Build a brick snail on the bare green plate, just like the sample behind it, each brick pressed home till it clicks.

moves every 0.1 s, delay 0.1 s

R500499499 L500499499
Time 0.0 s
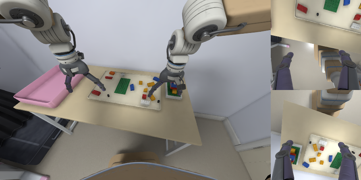C548 R535587318500600500400500493126t500426646i500574647e582502293 L444579319500600500600500507126t500575646i500426647e408496278 E496548

L500497499
Re499499502 L500494498e500500504
R500500498e499497504 L501490498e499498505
Re498496505 L500487499e499495505
Re498495506 L500484499e500492505
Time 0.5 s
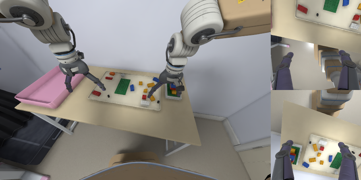C548 R535591318500600500400500493126t500426646i500574647e582503295 L444579319500600500600500507126t500575646i500426647e408498279 E496548

Re498494506 L500482498e500489504
Re498493506 L500481498e500488504
Re498493506 L500480499e500488505
Re498493506 L500480499e501488505
R501499499e498494505 L501483499e501489504
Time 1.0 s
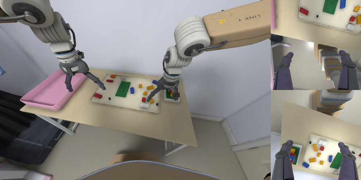C548 R535601319500600499400500493126t500426646i500574647e581509298 L444579320500600500600500507126t500575646i500426647e407501281 E496548

Re498495504 L501485499e501492504
R500498499e498496503 L500488498e501495504
R500498499e498498502 L500492498e501497503
Le502499502
hold
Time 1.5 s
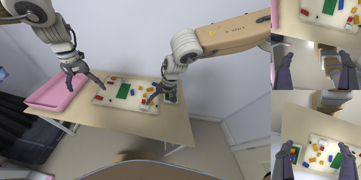C548 R535606319500600500400500493126t500426646i500574647e580512300 L444579320500600500600500507126t500575646i500426647e406504283 E496548

L500498498
hold
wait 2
B502501503
B507504510
B513507518
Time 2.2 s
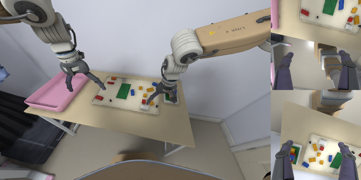C548 R535606320500600500400500493126t500426646i500574647e580512301 L444579320500600500600500507126t500575646i500426647e406504283 E496548

B517511526
B522514533
B527517540
B530519545
B534521551
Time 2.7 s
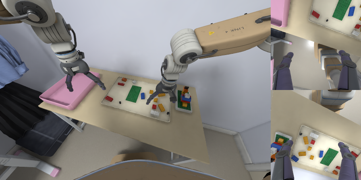C548 R535606320500600500400500493126t500426646i500574647e580512300 L444579320500600500600500507126t500575646i500426647e406504283 E496548

B537523556
B539525560
B541527563
B542527564
B542528564
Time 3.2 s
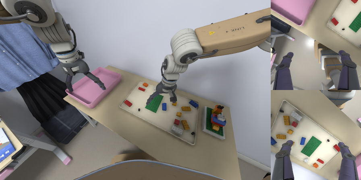C548 R535606319500600500400500493126t500426646i500574647e580512300 L444579320500600500600500507126t500575646i500426647e406503283 E496548

B541527562
B540526560
B538524558
B536523555
B534522552
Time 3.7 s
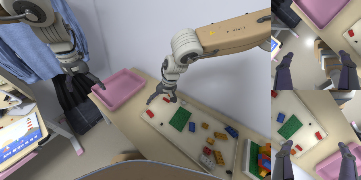C548 R535606319500600500400500493126t500426646i500574647e580512300 L444579320500600500600500507126t500575646i500426647e406503282 E496548

B531519546
B526516539
B522513532
B517510525
B512507518
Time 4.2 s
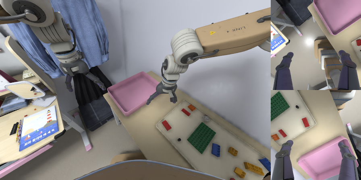C548 R536606319500600500400500493126t500426646i500574647e581512299 L444579319500600500600500507126t500575646i500426647e407503282 E496548

B507504510
hold
hold
hold
hold
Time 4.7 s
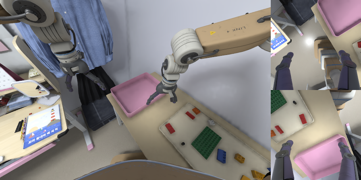C548 R535606319500600500400500493126t500426646i500574647e580512300 L444579320500600500600500507126t500575646i500426647e406503283 E496548

hold
hold
hold
hold
E493501
E472502
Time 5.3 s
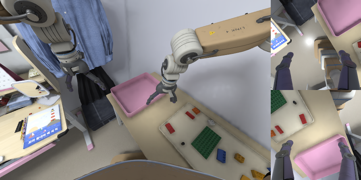C548 R535606320500600500400500493126t500426646i500574647e580512300 L444579320500600500600500507126t500575646i500426647e406503282 E496548

E440505
E407508
E386510
E383510
E398509
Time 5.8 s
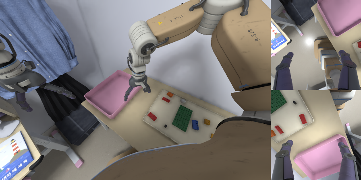C550 R491605326500600500414500449126t500426646i500574647e540511329 L409578286500600500586500551126t500575646i500426647e392503235 E469550

E430506
hold
hold
hold
hold
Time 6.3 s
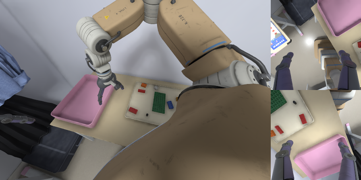C551 R467605322500600500429500430126t500426646i500574647e514511336 L398578263500600500571500570126t500575646i500426647e394502209 E455551

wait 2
R503499501t500501500i500499500
R511502508500501500500t500512500i500488500
R522506517500502500500
R536510526500504500500t500511499i500489499
R547512531500505500500t500507499i500490499
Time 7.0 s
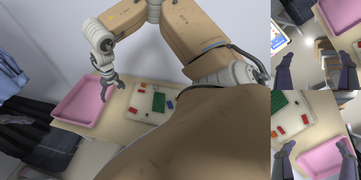C551 R474607327500600500427500431109t500437646i500563647e523513342 L398578262500600500571500570126t500575646i500426647e394502210 E455551

R553514531500504500500t500506500i500489500e549509519
R557515528500505500500t500505500i500488500e554512516
R558514523501505500500t500506500i500488500e557520513
R560514520501505499500t500507500i500488500
R561514515500505499500t500508500i500488500
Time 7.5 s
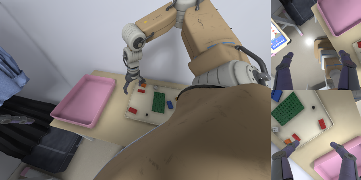C551 R503615342499600500421499438083t500446646i500546647e554522349 L398578262500600500571500570126t500575646i500426647e393502209 E455551

R561514511500505499500t500508500i500488500
R563515507501505500500t500508500i500489500
R564515502501505500500t500508500i500495500
R563515497500505499500t500508500i500496500
R561515493500505499500t500511500
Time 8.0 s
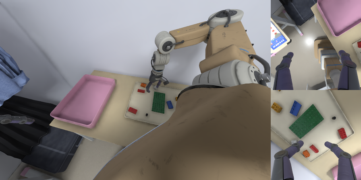C551 R537624346499600499416499446057t500459646i500532647e589538339 L398578262500600500571500570126t500575646i500426647e393502209 E455551

R562515489501505499500t500506500i500488498e553533455
R562515486501506499500i500499500e546511451
R562515482501506498500t500508499i500490498e538494451
R560516478501505499500t500503500i500505501e531486451
R558516474501505499500e527486448
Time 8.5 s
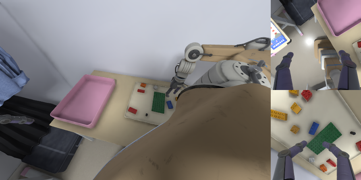C551 R569633339499600499411499454038t500470646i500524646e613543312 L397578262500600500571500570126t500575646i500426647e393502209 E455551

R557516470501506499500e522491445
R552517466500506500500e516498446
R549519462500506500500e511500447
R543519460501505500500e506498454
R539520460501505500500e502490468
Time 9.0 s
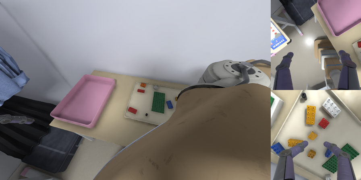C551 R598644322499600500407499464044t500470646i500530647e621541283 L397578263500600500571500570126t500575646i500426647e393502210 E455551

R528516468500504499500e500489486
R518512478500502499500e500492493
R508506488e500496497
R502501495e500499499
R500499498500501500500
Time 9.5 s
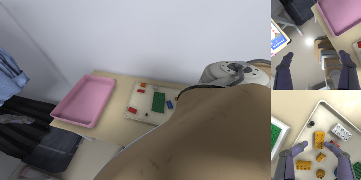C551 R609651310500600500405500468044t500470646i500530647e621537278 L397578263500600500571500570126t500575646i500426647e393502210 E455551

hold
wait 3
R500498499
R500497499
hold
hold
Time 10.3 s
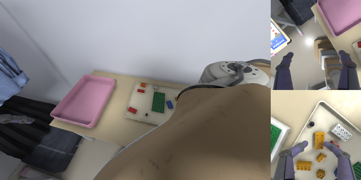C551 R609651310500600500405500469044t500470646i500530647e621537278 L397578263500600500571500570126t500575646i500426647e393502210 E455551

hold
R495501499t500503499i500495499
R491503499t500509498i500487497
R491506499t500504500i500494499
R494507500501499500500t500499501i500502501
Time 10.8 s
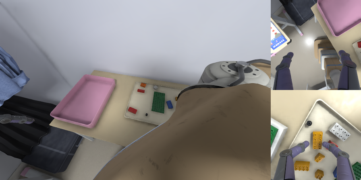C551 R606653310500600500405500469029t500476645i500522645e621538279 L397578263500600500571500570126t500575646i500426647e393502210 E455551

R497509500
R499510499
R500507498
R500503499t500505500i500495500
R500501499
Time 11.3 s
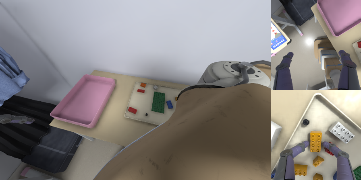C551 R606657310500600500405500468037t500473646i500527647e621542280 L397578263500600500571500570126t500575646i500426647e393502210 E455551

Rt500505500i500495500
Rt500505500i500495500
Rt500501500i500498500
R500499498t500511496i500482494
Rt500522490i500467484
R500499499t500530485i500459476
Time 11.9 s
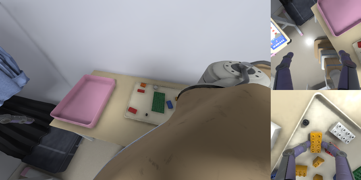C551 R606658310500600500405500468026t500479646i500521646e621543280 L397578263500600500571500570126t500575646i500426647e393502210 E455551

Rt500528486
R500497499t500529486i500459476
R500488499
R499479500500501500500
R491477504500503500500
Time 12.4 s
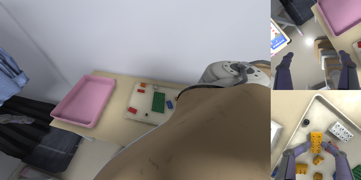C551 R605653310500600500405500469024t500480645i500521646e621539280 L397578263500600500571500570126t500575646i500426647e393502210 E455551

R480480510500506500500
R465485519500510501500
R452490526500513501500e495509543
R446494530500515500500e491517555
R445497531500516500500e484517562
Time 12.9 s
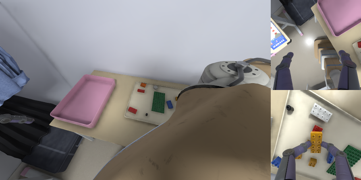C551 R585646321500600500401500488024t500480645i500521646e619540297 L397578263500600500571500570126t500575646i500426647e393502210 E455551

R445499531500516501500
R443501531500516501500
R446503529500516501500
R448505527500515501500
R459507522500512501500
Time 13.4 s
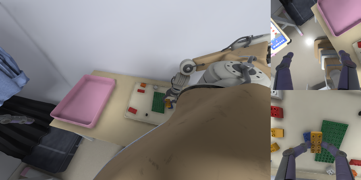C551 R556649338499600500401499517024t500480645i500521646e599545331 L397578263500600500571500570126t500575646i500426647e393502209 E455551

R470508516501509501500
R485508507
R495507501
R500504499500500500500
hold
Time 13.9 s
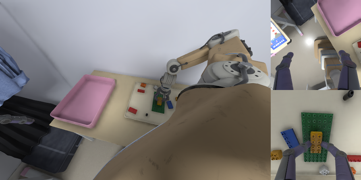C551 R548653343499600501403499525024t500480645i500521646e589546339 L397578262500600500571500570126t500575646i500426647e393502209 E455551

hold
hold
R498499497
R497501495
R498502496
R500502498
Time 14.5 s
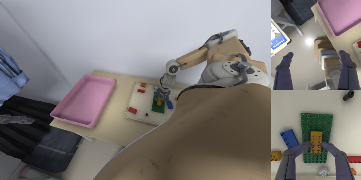C551 R547654342499600501403499524024t500480645i500521646e588546340 L397578262500600500571500570126t500575646i500426647e393502209 E455551

R501502498
R500503498
R500502499
R500500499
hold
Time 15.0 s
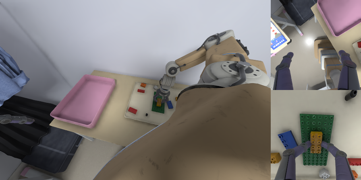C551 R548656342499600501403499524024t500480645i500521646e587547340 L397578263500600500571500570126t500575646i500426647e393502210 E455551

hold
R500503499
R500506499
R500510499e495507502
R500513499
R500511499
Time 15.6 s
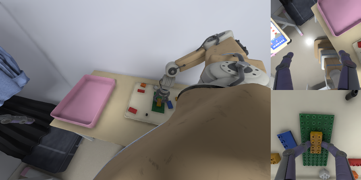C551 R547657342499600501403499525024t500479645i500520645e587548341 L397578263500600500571500570126t500575646i500426647e393502210 E455551

Ri500460479
hold
hold
R501503499t500515494i500478492
R501498499t500501500i500499500
R501497499t500498500i500501500
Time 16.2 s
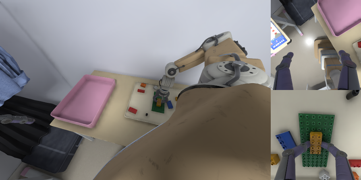C551 R547657342499600501403499525025t500478645i500520645e587548341 L397578263500600500571500570126t500575646i500426647e393503210 E455551

R501497499t500498500i500502500
R501497499
R500495498
R501490498
R502486498t500503501i500498502
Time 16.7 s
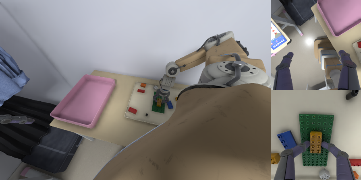C551 R548656342499600501403499524031t500475645i500523645e589547339 L397578263500600500571500570126t500575646i500426647e393502209 E455551

R503487497
R503491497t500503501i500498501
Rt500505500i500495500
R500497499t500505500i500495500
Rt500505500i500495500
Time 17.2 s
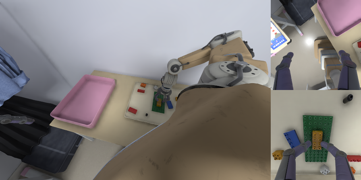C551 R549652341499600501403499524022t500481646i500519647e591546338 L397578263500600500571500570126t500575646i500426647e393502209 E455551

R500498499t500505500i500495500
R500498499t500505500i500495500
Rt500505500i500495500
Rt500505500i500495500
R500500499t500505500i500495500
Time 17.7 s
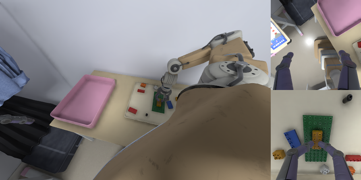C551 R549651341499600501403499524007t500488646i500512647e591546338 L397578263500600500571500570126t500575646i500426647e393502209 E455551

Rt500505500i500495500
R500500498t500505500i500495500
R500501498t500505498i500493497
R500502499t500516492i500476487
R500505499t500519489i500471483
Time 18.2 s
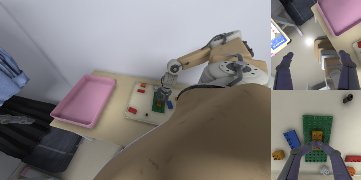C551 R549652341499600501403499524000t500494646i500507647e590546338 L397578263500600500571500570126t500575646i500426647e393502209 E455551

R500507499t500512494i500481491
R499510499t500504498i500491496
R498513499t500499500i500496498
Rt500503499i500489495
Rt500514493i500474485
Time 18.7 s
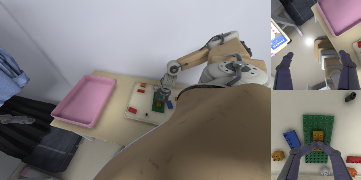C551 R549654343500600501403499524000t500496642i500507646e589547340 L397578263500600500571500570126t500575646i500426647e393503211 E455551

Rt500523487i500462473
Rt500524487i500461472
R496511500
R496512500t500494505i500498501
R496513500
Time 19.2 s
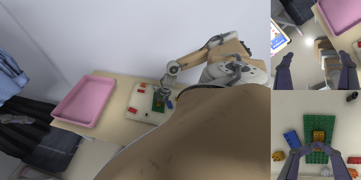C551 R549654342500600501403500524000t500498641i500507645e589547340 L397578263500600500571500570126t500575646i500426647e393503211 E455551

R500500500500500500500i500497501
hold
R502502500t500500503
Rt500504501
Rt500504498i500494497
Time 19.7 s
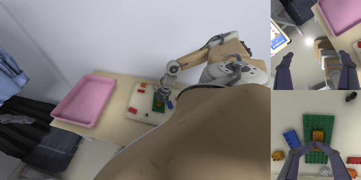C551 R549653342500600500403500524000t500492646i500505647e590547339 L397578263500600500571500570126t500575646i500426647e393502210 E455551

Rt500504497i500491496
Rt500502498i500494497
Rt500499500i500500499
Rt500496500i500506500
Rt500496501i500507501
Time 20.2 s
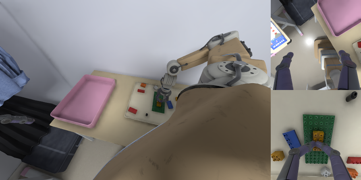C551 R549654342500600500403500524000t500491646i500506646e590547339 L397578263500600500571500570126t500575646i500426647e393502210 E455551

Ri500507501
Ri500508502
R500497500i500508502
R500493500t500497500i500512503
R503488499500502500500t500485500i500524501
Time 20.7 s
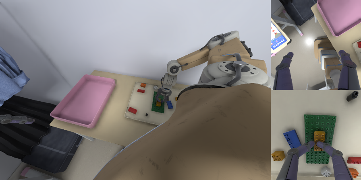C551 R550653342500600500403500524009t500487646i500513646e590547338 L397578263500600500571500570126t500575646i500426647e393502210 E455551

R508485498500504500500t500482499i500528499
R523486499500511500500i500515499
R541489501500520500500t500493500i500503500
R555493501500527500500i500496500
R564496502500532500500
